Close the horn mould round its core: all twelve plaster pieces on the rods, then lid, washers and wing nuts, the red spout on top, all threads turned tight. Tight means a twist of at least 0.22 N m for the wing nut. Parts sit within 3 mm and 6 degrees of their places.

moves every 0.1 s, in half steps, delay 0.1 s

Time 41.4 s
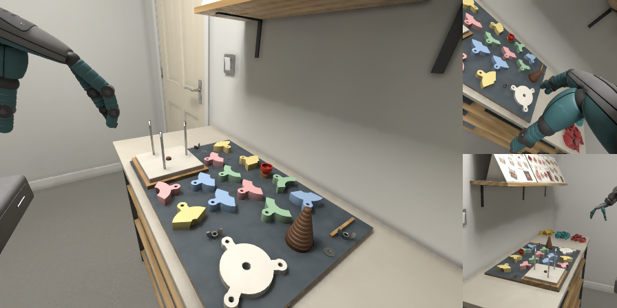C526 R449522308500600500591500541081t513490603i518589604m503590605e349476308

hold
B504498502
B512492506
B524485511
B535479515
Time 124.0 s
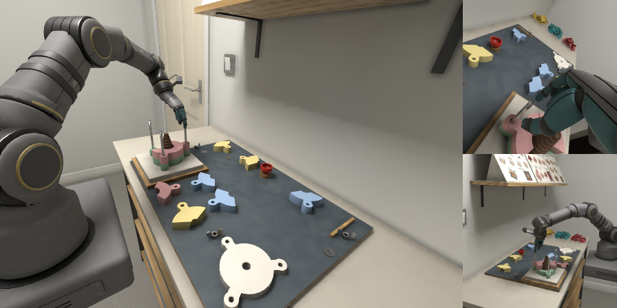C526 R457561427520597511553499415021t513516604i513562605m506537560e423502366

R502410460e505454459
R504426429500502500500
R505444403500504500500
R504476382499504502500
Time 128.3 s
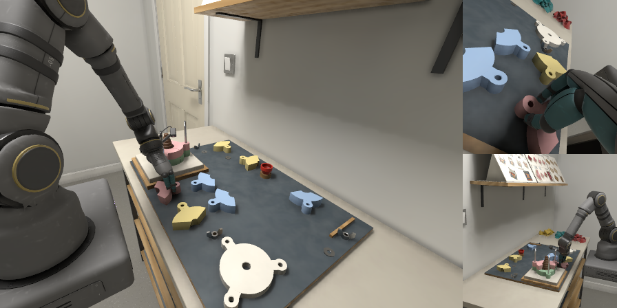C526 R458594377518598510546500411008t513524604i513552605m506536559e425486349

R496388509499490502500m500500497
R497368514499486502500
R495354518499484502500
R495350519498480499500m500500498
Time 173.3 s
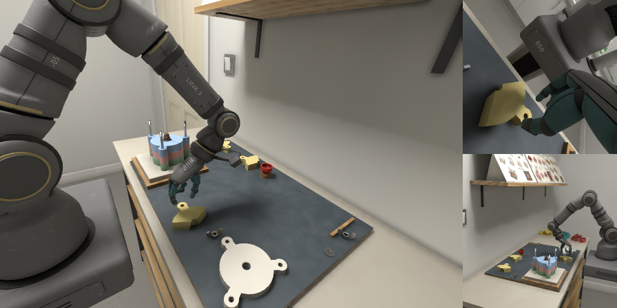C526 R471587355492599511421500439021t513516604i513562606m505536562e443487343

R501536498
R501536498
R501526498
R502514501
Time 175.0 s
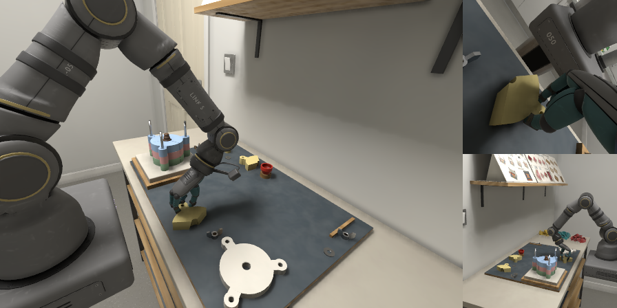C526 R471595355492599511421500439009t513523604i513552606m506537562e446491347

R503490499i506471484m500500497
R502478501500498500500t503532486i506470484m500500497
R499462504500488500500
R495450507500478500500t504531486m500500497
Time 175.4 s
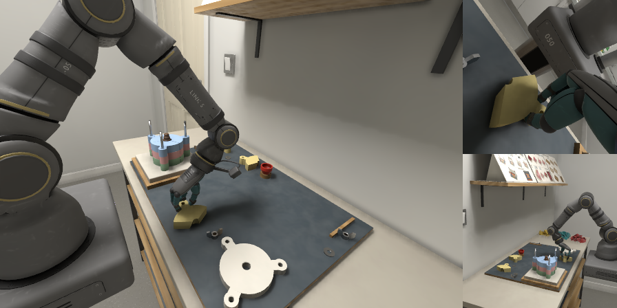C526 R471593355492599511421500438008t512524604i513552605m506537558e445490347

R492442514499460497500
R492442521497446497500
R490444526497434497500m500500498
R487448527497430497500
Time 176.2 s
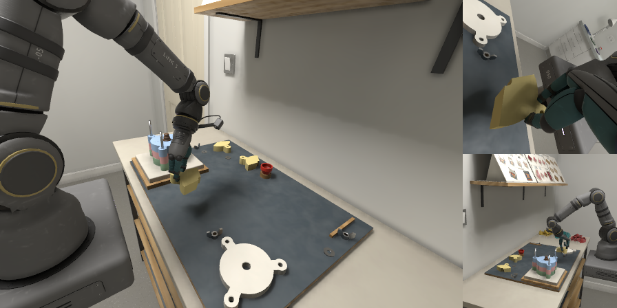C526 R467575363490600502478500403008t512524604i513552605m506537554e433483340

R487448544500426496500
R489448551500426496500
R488450560501426496500
R488452566501426496500
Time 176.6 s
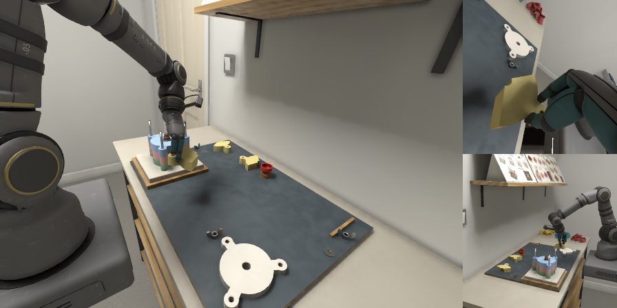C526 R465565371493600498525500403008t512524604i513552605m506538553e427480336

R486454576503426497500
R484454582504426495500
R481458585506426496500
R475462583505426498500
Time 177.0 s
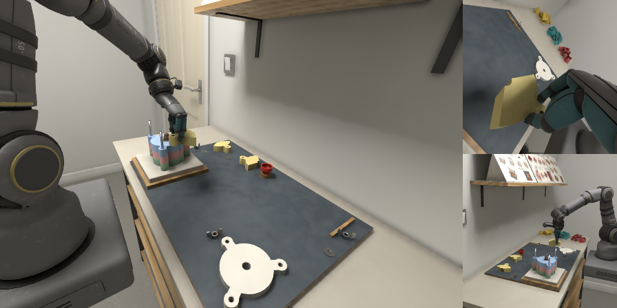C526 R462556387498600497572500430008t512524604i513552605m506538553e424479334

R471470577505426498500t506531486i506470485m500500499
R465476570505426498500
R457486552505428498500
R451492533504434500500
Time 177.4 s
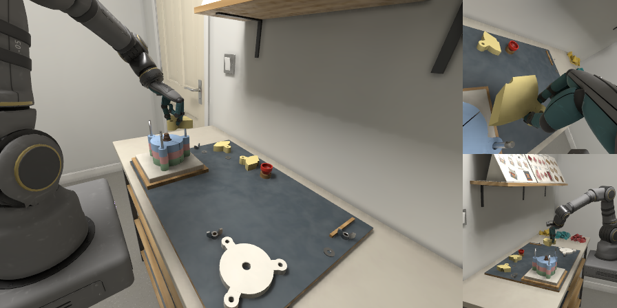C526 R456550401500600499596500471008t514524604i513552606m506538552e422478333

R453500512504446500500
R461506500504458501500
R474508495502474501500
R488508493502488501500
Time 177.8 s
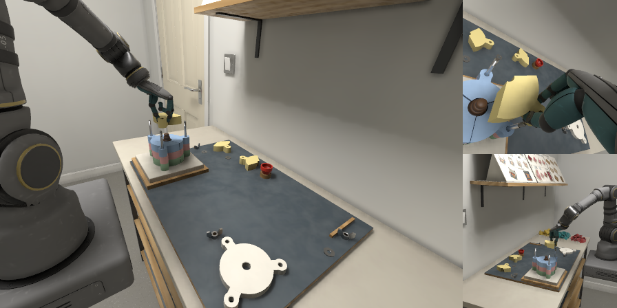C526 R447551404500600501600500505008t515524604i513552606m506538552e420477326

hold
hold
hold
R503500499499498502500t501531486i506470484
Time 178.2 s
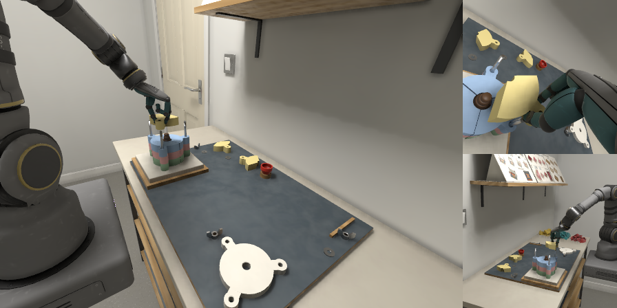C526 R446552403500600502600500508008t515524604i513552606m506538552e420476325

R503502499498494499500
R501506498496490499500
R501510498494486498500
R500516500496488499500
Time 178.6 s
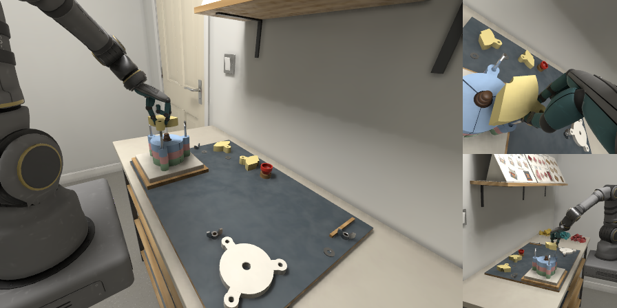C526 R446553403501600500599499512008t514524604i513552606m506538552e420476324

R502520501496492499500
R502526501492496499500
R502526501486498497500
R501524503478500496500
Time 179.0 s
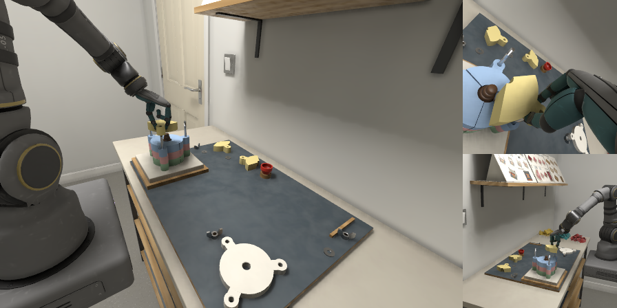C526 R446557403502600496599499517008t513524604i513552606m506538552e420477326

R501520503472500496500
R502516501474500496500
R502510501482500497500
R503504499
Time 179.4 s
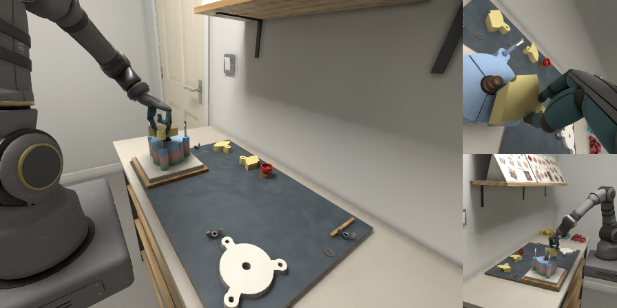C526 R446560404504598481598499517008t514524604i513552606m506538552e420479335

hold
hold
R503500497500502500500
hold
R503506497500506500500
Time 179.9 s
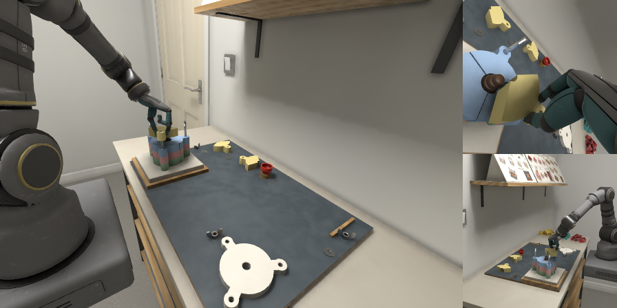C526 R446561404505597477599499517008t514524604i513552606m506538552e420480337

R503512497500506500500
R503526497500506500500
R503534497
R503534497
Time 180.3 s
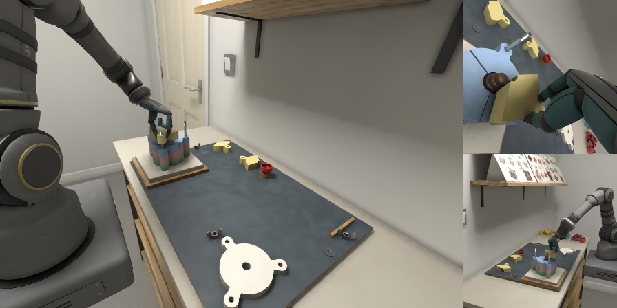C526 R446564404504597477599499513008t514524604i513552606m506538552e420480339

R503524497
R503512497
hold
hold
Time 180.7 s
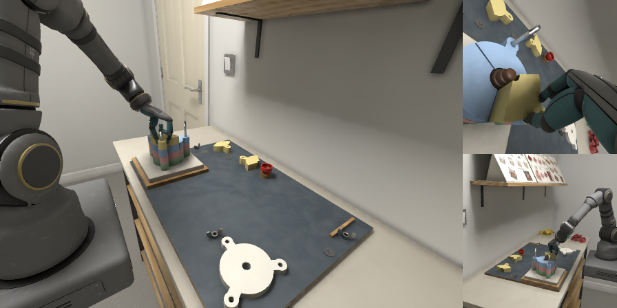C526 R446568403504597477599499513009t514524604i514552606m506538552e420481341

R501504498t501516495i503483494
Rt501500500i500499500
Rt500499500i500501500
R503498499t500499500i499501500
R503488499t500498500i500501500
R503474499t500498500i500502500
R507456505t499492500i500509499m500499504
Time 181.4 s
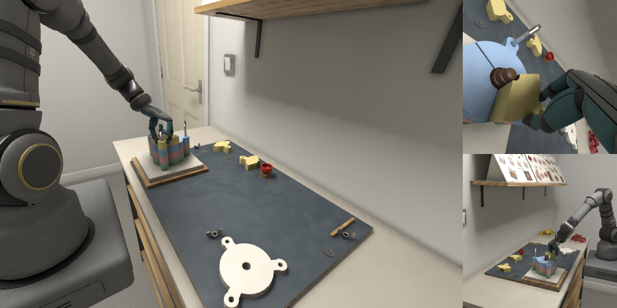C526 R446568403504597477599499513012t514521605i513555606m506538552e420481341

R513440516500498500500t499494500i500508499m500498506
R530432539502494501500t499497500i499505499m500498506
R547436563504490501500m500500505
R567448588506486500500m499501504
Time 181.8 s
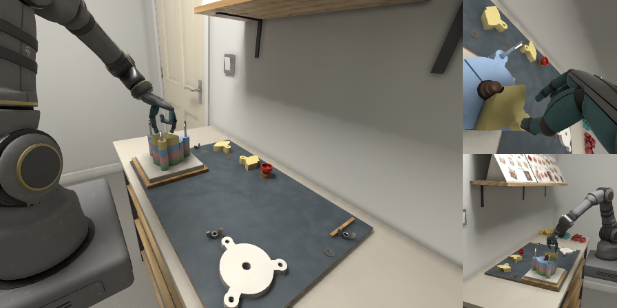C526 R448558406504597478599499515021t513515605i513562605m506536558e421480339

R584462607508482501500
R596478618510478502500m500500502
R602492620511474504500m500500501
R602512616511472504500
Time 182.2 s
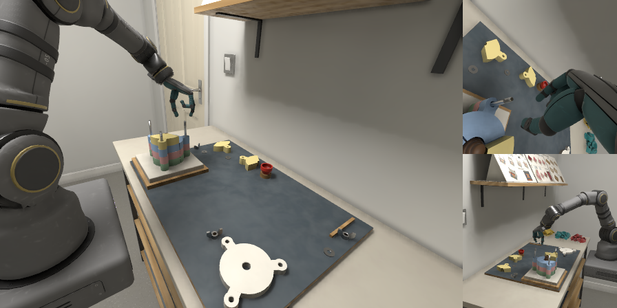C526 R462550425505598482597499525021t513516604i512562605m505536561e425486349

R602530609514470503500
R598558597516468504500
R595582583515466506500
R584608562514464508500
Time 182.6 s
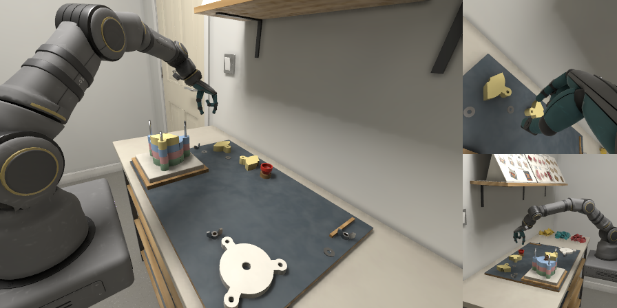C526 R481555446505599489591500542021t513516605i512562605m505536562e435500362

R573620545514466508500
R554618527512472507500
R539604515511478506500
R523576507507486503500
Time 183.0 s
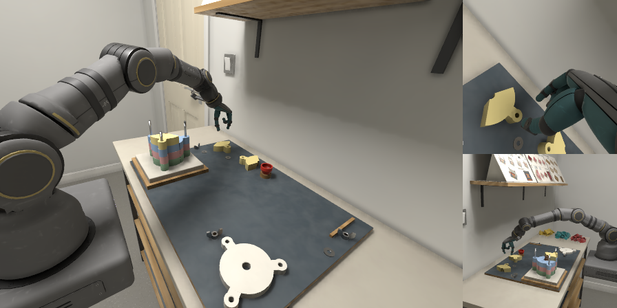C526 R494576455502600497580501560021t513516605i512562605m505536562e446514367

R513548501506492502500
R504520500
hold
hold
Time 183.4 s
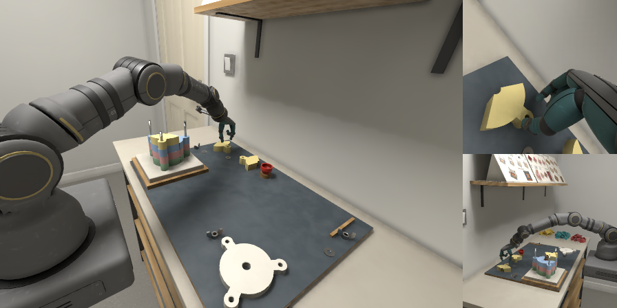C526 R497586457500600500576500565021t513516605i512562605m505536562e449519368

hold
R501506498
R501516498
R499530497
R499536497
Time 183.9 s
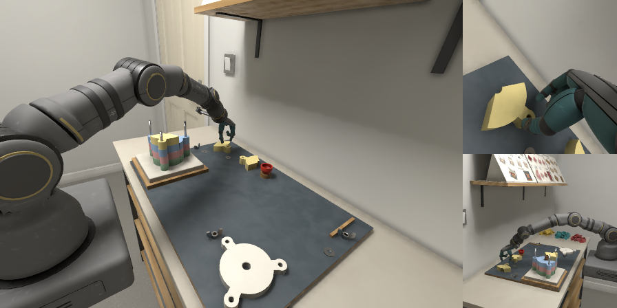C526 R497588457500600500576500565021t513516605i512562605m505536562e449519368

R499534497
R501526496
hold
hold
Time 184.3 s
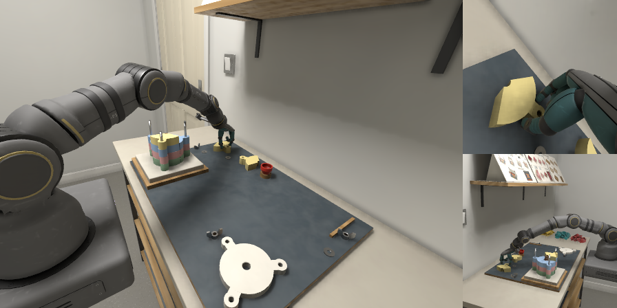C526 R497594456500600500576500565021t513516605i512562605m505536562e449522369

hold
R501500498t499503500i500498500
R500502500t499505500i500496500
Rt500505500i500496500
Rt500505500i500496500
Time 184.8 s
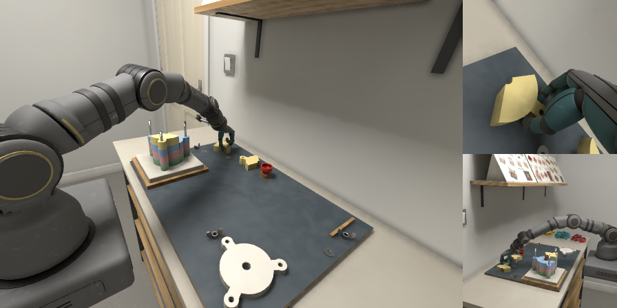C526 R497595456500600500576500565018t512518605i512561605m505536562e449522369

Rt500504500i500496500
Rt500504500i500496500
Rt500504500i500496500
Rt500499500i500495500
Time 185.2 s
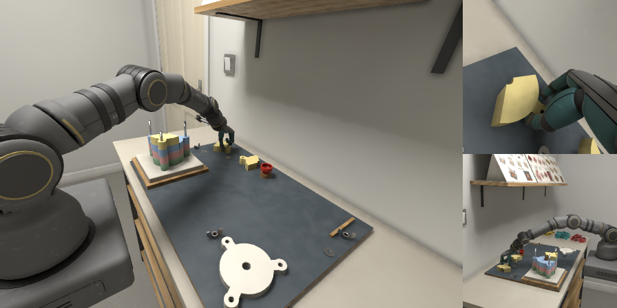C526 R497595456500600500576500565011t513523605i513557605m505536562e449523369

Rt501506498i501494498
Rt502518494i503483494m500500498
R501490498498498499500t503529488i505474488m500500497
R501474498500496500500t503530486i505472487
R497448501500490500500t503530486i505472486m500500497
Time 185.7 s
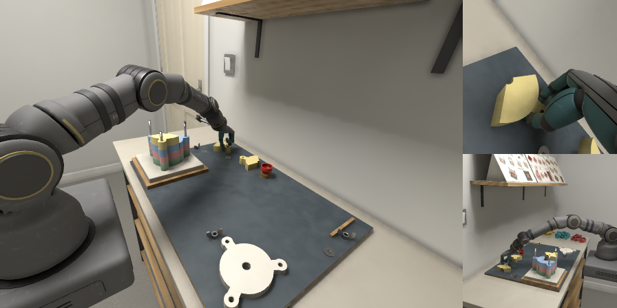C526 R497595456500600500576500565007t513525604i513554605m505536560e449523369

R494422504501482503500
R488390510501468503500i505471486m500500497
R482370513503454503500
R474360512505442504500
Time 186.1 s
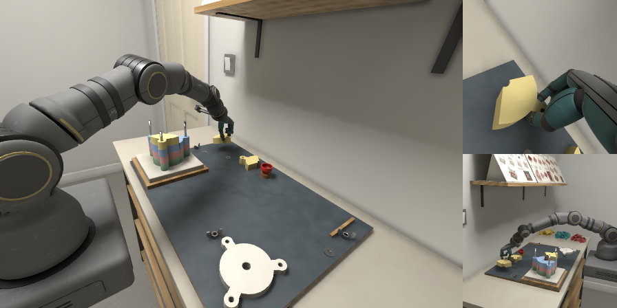C526 R496582458499600500568501573007t512526604i513554605m505536557e451517366

R466362504504434506500m500500498
R459374491503430508500
R451388477502428507500
R441412458502428507500t505529487m500501498
